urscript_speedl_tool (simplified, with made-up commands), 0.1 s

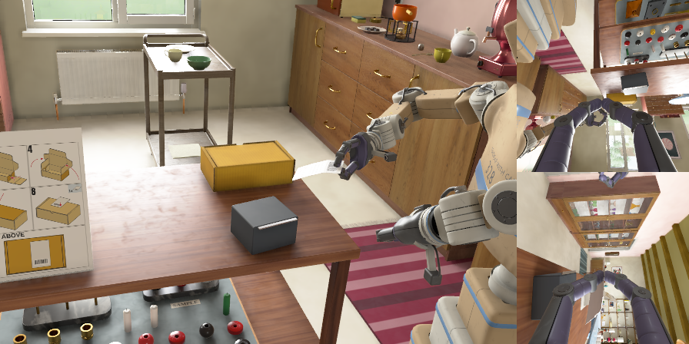R 216 509 1082, -59 3 -81, -8 -100 3, 0, tips 0 -4 145, 0 6 145. L 275 505 790, -15 64 75, -98 0 -19, 0, tips 0 6 145, 0 -8 146. Base. Camera 1497, 3 44 90, 100 -6 0

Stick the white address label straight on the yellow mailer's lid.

right: speedl(in_tool([-0.023, 0.005, -0.077, 0.11, 0.79, 0.17]), a=5)
right: rq_move(255)
right: set_thumb([0.000, 0.000, 0.000])
right: set_index([0.000, 0.000, 0.000])
left: speedl(in_tool([0.000, 0.000, 0.000, 0.00, 0.00, 0.00]), a=5)
left: rq_move(255)
left: set_thumb([0.000, 0.000, 0.000])
left: set_index([0.000, 0.000, 0.000])
set_base([0.000, 0.000, 0.00])
